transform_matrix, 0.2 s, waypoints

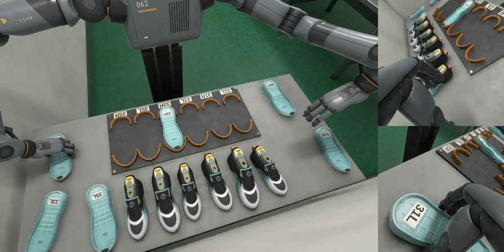R 308 -540 25, -10 -16 -98, -18 97 -14, 57, tips 17 5 124, 26 79 125, 6 78 124, -16 80 121. L 529 455 235, 0 14 -99, -8 99 14, 83, tips 17 3 123, 28 -97 125, 6 -96 124, -17 -97 121. Base. Camera 755 -109 796, -47 15 -87, 29 96 1
right matrix: -0.978 -0.182 -0.100 0.308 -0.165 0.973 -0.161 -0.540 0.127 -0.141 -0.982 0.025; gripper: 0.057; thumb: 0.017 0.005 0.124; index: 0.026 0.079 0.125; middle: 0.006 0.078 0.124; ring: -0.016 0.080 0.121
left matrix: -0.997 -0.078 -0.002 0.529 -0.078 0.987 0.140 0.455 -0.009 0.139 -0.990 0.235; gripper: 0.083; thumb: 0.017 0.003 0.123; index: 0.028 -0.097 0.125; middle: 0.006 -0.096 0.124; ring: -0.017 -0.097 0.121
base: 0.000 0.000 0.000

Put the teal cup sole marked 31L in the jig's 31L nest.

right matrix: -0.978 -0.182 -0.099 0.309 -0.164 0.973 -0.161 -0.517 0.125 -0.141 -0.982 0.049; gripper: 0.041; thumb: 0.020 0.047 0.116; index: 0.024 0.052 0.118; middle: 0.006 0.066 0.121; ring: -0.016 0.074 0.120
left matrix: -0.997 -0.078 -0.002 0.529 -0.078 0.987 0.139 0.455 -0.009 0.139 -0.990 0.235
